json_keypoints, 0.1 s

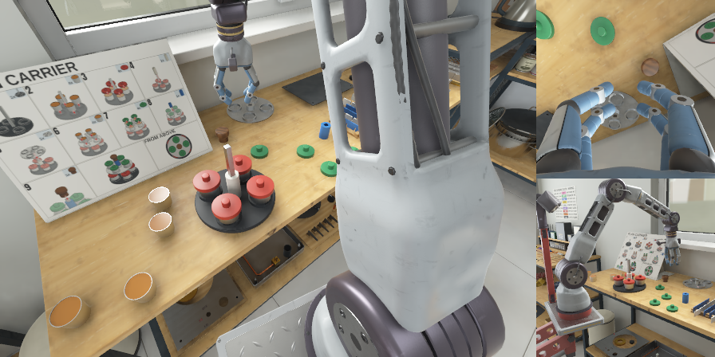R 895 -2 137, 7 -2 -100, 28 96 0, 33, tips 18 -24 147, 18 24 147, -18 24 147, -18 -24 147. Base. Camera 304 159 462, 62 -26 -74, -39 -92 0
{"arm": {"points": [887.0, 0.2, 256.3, 887.6, -27.8, 136.7, 902.1, 23.0, 136.5], "thumb": [18.3, -24.4, 147.0], "index": [18.4, 24.5, 146.8], "middle": [-18.4, 24.2, 146.6], "ring": [-18.4, -24.2, 146.8]}, "base": [0.0, 0.0, 0.000]}

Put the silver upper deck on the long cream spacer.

{"arm": {"points": [931.0, -21.7, 233.2, 933.0, -50.5, 113.7, 948.4, -0.1, 113.5], "index": [18.4, 25.0, 146.7], "middle": [-18.4, 24.8, 146.5], "ring": [-18.4, -24.1, 146.7]}, "base": [0.1, -0.2, 0.000]}
